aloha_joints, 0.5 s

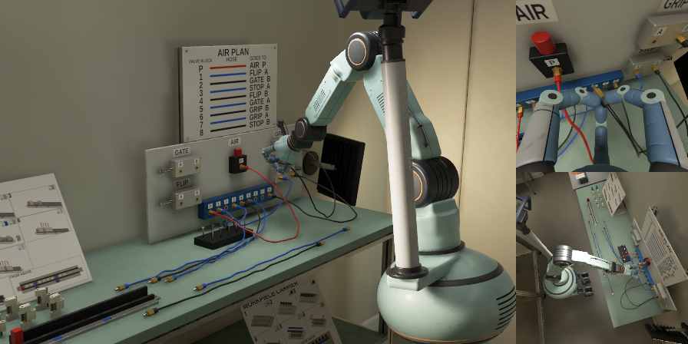R joints 15 20 113 10 -17 111, 614 -183 204, 79 -28 -55, -53 -77 -37, 8, tips 0 -11 130, 12 5 132, -11 5 132. Torso joints 275. Base. Camera -790 1548 659, 63 -74 -21, -76 -65 1
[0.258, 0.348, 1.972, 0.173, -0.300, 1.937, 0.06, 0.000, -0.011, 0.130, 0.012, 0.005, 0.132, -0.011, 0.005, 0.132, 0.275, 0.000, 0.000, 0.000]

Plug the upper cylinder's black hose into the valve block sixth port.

[0.260, 0.668, 1.878, 0.117, -0.547, 2.171, 0.00, 0.000, -0.012, 0.132, -0.004, 0.001, 0.119, 0.004, 0.003, 0.122, 0.275, 0.000, 0.000, 0.000]
